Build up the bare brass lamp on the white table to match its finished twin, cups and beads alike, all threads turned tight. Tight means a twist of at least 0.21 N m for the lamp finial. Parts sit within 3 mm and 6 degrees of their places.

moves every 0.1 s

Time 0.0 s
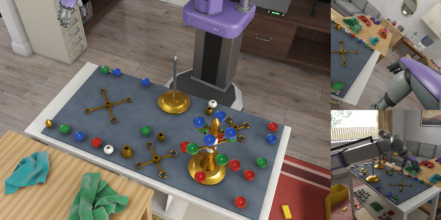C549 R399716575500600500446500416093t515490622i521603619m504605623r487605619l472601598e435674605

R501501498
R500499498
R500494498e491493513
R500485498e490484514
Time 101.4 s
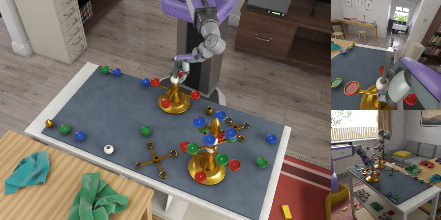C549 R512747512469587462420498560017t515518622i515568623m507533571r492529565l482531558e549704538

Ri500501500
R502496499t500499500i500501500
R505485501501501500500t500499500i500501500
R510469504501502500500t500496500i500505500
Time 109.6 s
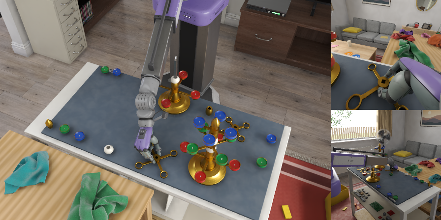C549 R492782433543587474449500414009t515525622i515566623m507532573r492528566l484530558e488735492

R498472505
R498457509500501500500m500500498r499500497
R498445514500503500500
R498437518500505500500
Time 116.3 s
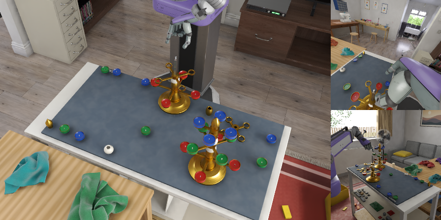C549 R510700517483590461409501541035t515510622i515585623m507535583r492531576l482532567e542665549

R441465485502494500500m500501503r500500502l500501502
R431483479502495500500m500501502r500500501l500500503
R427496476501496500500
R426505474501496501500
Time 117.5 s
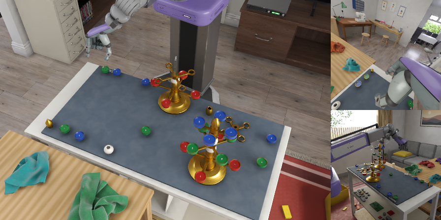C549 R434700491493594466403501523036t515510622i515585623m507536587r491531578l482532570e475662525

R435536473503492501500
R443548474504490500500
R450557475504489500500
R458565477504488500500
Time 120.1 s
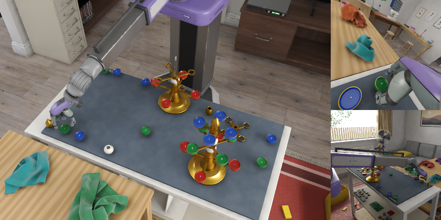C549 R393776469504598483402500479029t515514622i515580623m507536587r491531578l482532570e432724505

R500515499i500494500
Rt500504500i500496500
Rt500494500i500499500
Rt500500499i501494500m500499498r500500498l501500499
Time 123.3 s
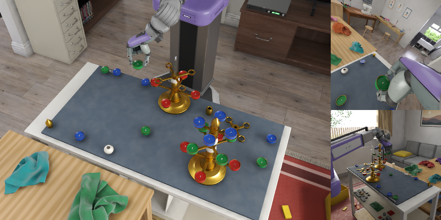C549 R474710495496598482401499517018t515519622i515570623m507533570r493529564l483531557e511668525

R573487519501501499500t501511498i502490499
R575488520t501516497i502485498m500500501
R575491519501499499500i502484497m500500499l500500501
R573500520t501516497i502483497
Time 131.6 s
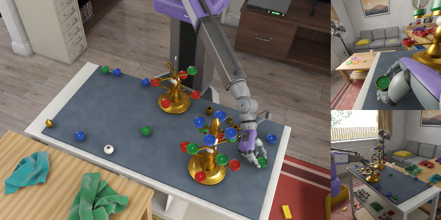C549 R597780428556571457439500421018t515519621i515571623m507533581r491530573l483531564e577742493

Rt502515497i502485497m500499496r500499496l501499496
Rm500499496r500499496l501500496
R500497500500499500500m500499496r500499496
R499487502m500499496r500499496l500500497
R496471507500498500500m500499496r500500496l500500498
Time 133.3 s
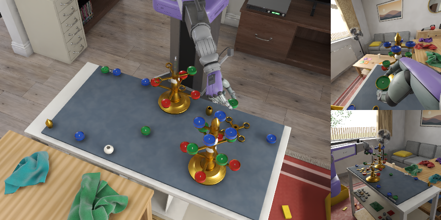C549 R562729463565571473462499407017t515519622i515570623m507532571r492529565l483531556e535697525

R442488538501488500500
R440492535501487500500
R436495533500487500500
R435497530500487500500
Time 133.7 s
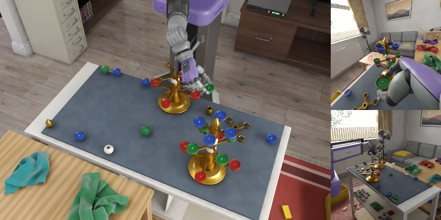C549 R539725477569571484477500403017t515519622i515570623m507532571r492529565l483531556e512693535

R434500528501486500500
R434504528501486500500
R435508529501487500500
R438513531501489500500
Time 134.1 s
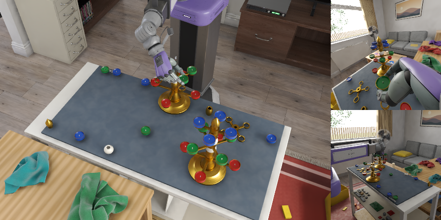C549 R515725489571571495494499400017t515519622i515570623m507532571r492529565l483531556e487693540

R443517533501491500500
R452521532501493500500
R465521528
R478518519501497501500
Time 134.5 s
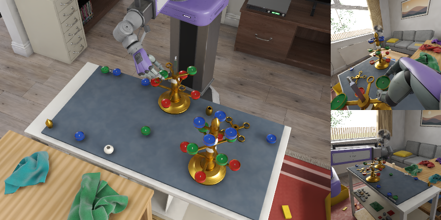C549 R497730501571570501503499400017t515519622i515570623m507532571r492529565l483531556e470698547

R488513511
R494508504
hold
R500503499501500500500
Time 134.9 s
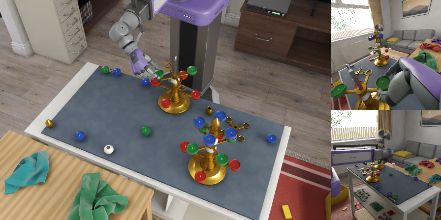C549 R493733504571571503505499400017t515519622i515570623m507532571r492529565l483531556e468700550

hold
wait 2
R500505496
R499508495501500500500
R499511495
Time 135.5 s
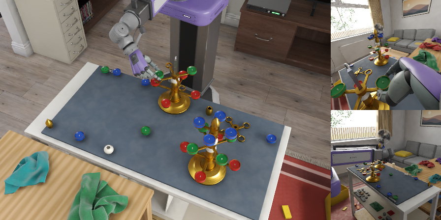C549 R493734504571571503505500400017t515519622i515570623m507532571r492529565l483531556e467701549

R500512497
R501512498
R501511498
R500508498
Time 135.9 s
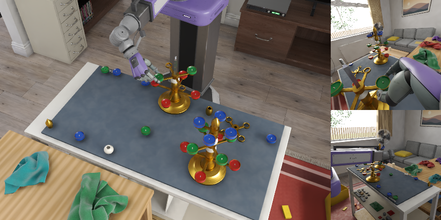C549 R493738503571571504505501400017t515519622i515570623m507532571r492529565l483531556e467704548

hold
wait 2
Rt501508499i501493499r500500499
R501502498500499500500t501500500i499500500r500500501
Rt500499500i500501500r499500500
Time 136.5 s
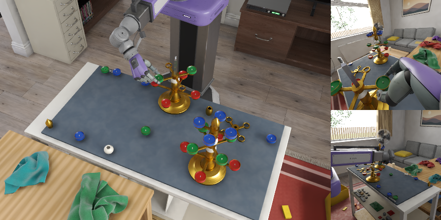C549 R493739503571571504505500400018t515518622i515571623m507532571r492528565l483531556e467704548

Rr500500499
Rt500499500i501500500r500500499
R498501498t500499500i500501500
R491497495500498502500t500495500i500505500m500500501r500500501l500500501
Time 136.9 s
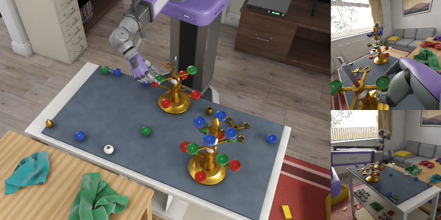C549 R493739503571571504506500400021t515516622i516573623m507532571r492528565l483531556e467704548

R483493489500496503500t500493500i500511500m500501508r500500504l500500505
R475498476500495504500m500502509r500502509l500499507
R472510464500496503500i500507500m500502509l500501507
R475526454m499503508r499502506l500501505
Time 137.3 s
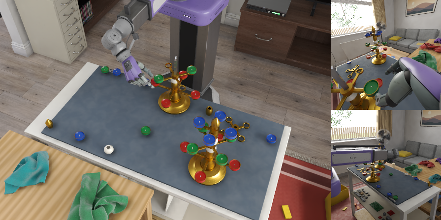C549 R485738496567574508511500401034t515510622i515583623m507534580r492530573l483530563e459703538

R482539451500498502500m499502507r499501504l500502507
R490548453499493505500r500501503l499501506
R495553456498488510500m500501502l500501502
R499553460497485512500l500501502
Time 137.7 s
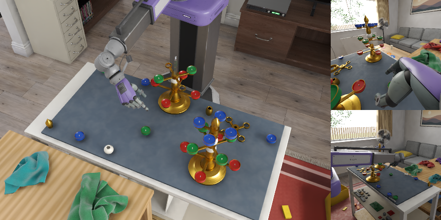C549 R480754479562577513519500402036t515510622i515585623m506536586r492531578l482532569e454715519

R500551463497485513500
R501541470497487510500
R501532477497491508500
R501520486498495505500l500500501
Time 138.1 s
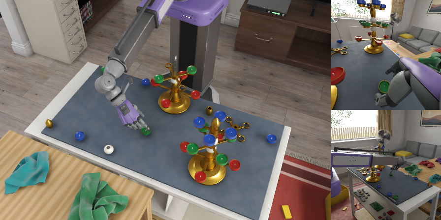C549 R480769469550585519535500406036t515510622i515585623m506536586r492531578l482532570e454725503

R501512492499497503500
R500506496
hold
hold
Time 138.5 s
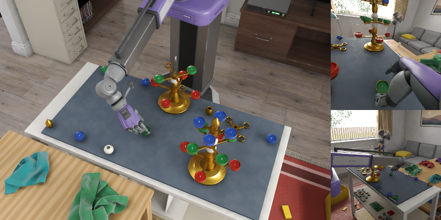C549 R480773466546587519539500408036t515510622i515585623m506536586r492531578l482532570e454727500

hold
hold
R500509499t500503500i500496500
R500517499t500506500i500492500
R500522498t500509500i500490500
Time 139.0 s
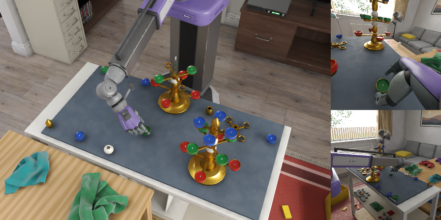C549 R480776466546587519539500408029t516514622i516579623m506536586r492531578l482532570e454729500

R500520498t499509500i499494500
R500514499t499507500i499495500
Rt500505500i500496500
Rt500495500i500497500
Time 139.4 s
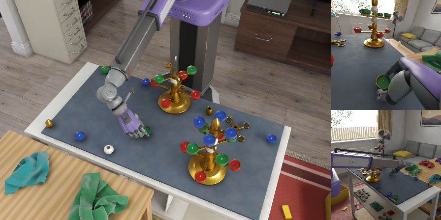C549 R480780466546587519538500408020t515520622i515575623m506536586r492531578l482532570e454734500

Rt501500499i501491499m500499498r500499498l501500499
Rt501507498i502486498m500498496r500499496l501499496
Rt501511498i502486498m500498496l502499496
Rt501515497i502486498m500498496r500499496l502499496
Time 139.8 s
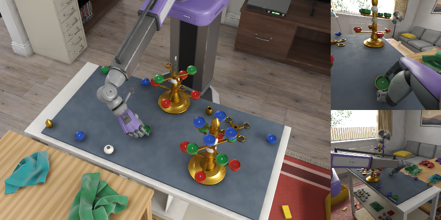C549 R480780466546587519538500408019t515518622i516570623m506534583r492531575l483531566e454734500

Rt501516497i501486498m500498496r500499496l501499496
Rm501499496r500499496l501499496
Ri501485497m501499496r500499496l501499496
Rm500499496r500499496l501500497
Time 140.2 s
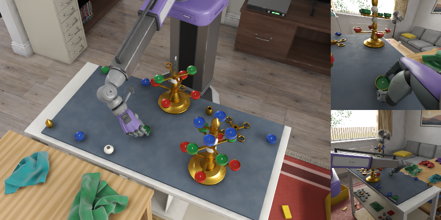C549 R480780466546587519538500408018t515519622i515570623m507533578r492529570l484530561e454734500

R502496499t501513497i502487497m500499496r500499496l500500498
R503486500i502487498m500499496r500499496l500500498
R508472503500498500500t501515497i502486498m500499496r500499496l500501498
R513459506500496500500m500500497r500500496
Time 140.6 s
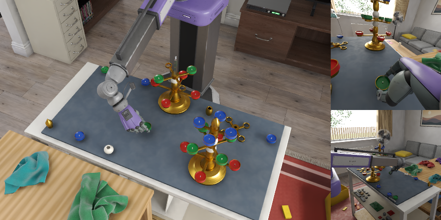C549 R481773467546587520540500408017t515519622i516570623m507532573r492528566l483530558e455729501

R519449510500493500500i501485497m500500497l500501499
R525444515500489500500t501512497i501486497m500501498
R531445519500486500500t501510498i501489498m500501498r499501497
R535446522501485499500
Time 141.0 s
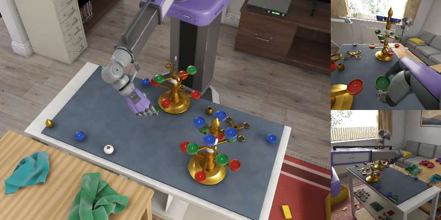C549 R491752473542587525552500415018t515518622i515570623m507533570r492529564l483531556e462711503

R537449523501486499500t502515497i502486498
R539450523501486499500
R542457523501486500500t502517496i502484497
R546467525501486500500t501515497r500500499
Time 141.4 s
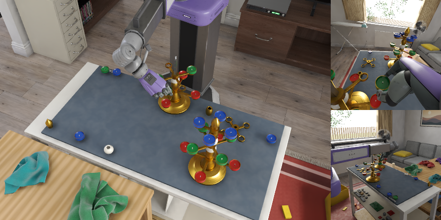C549 R505734483537587533566500425018t515519622i515570623m507533570r492529564l483531556e473695506

R545483525501486499500t500513498i501487498
R538499522500486499500t500512498i501488498
R526510515500488499500t501512498
R515511508501491499500t501510498i501489498
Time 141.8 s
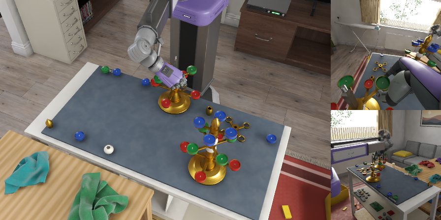C549 R518732492531587538578500437018t515518622i515570623m507533570r492529564l483531556e485692509

R508508503i501490498
Rt501510498
R501503499500500500500t501514497i502487498
Rt501516496i502484497
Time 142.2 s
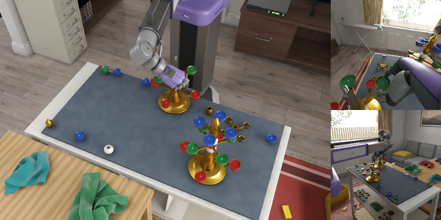C549 R519733493531587540579500439018t515519622i515570623m507533570r492529564l483531556e487693509

Rt501517496
Ri502483497
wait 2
Rt501515497
Rt501513498i502486498
R500505498501500499500t501512498i502487498
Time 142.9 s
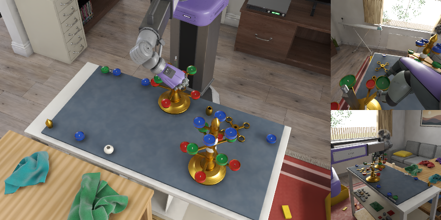C549 R519733493531587540579500439018t515519622i515570623m507533570r492529564l483531556e487693509

R501509496502500497500t501511498i502488498
R501511496t501509498i502490498
R501512497t501508499i501492499m500500501l501500502
R500512499t501511498i501490499m500500502
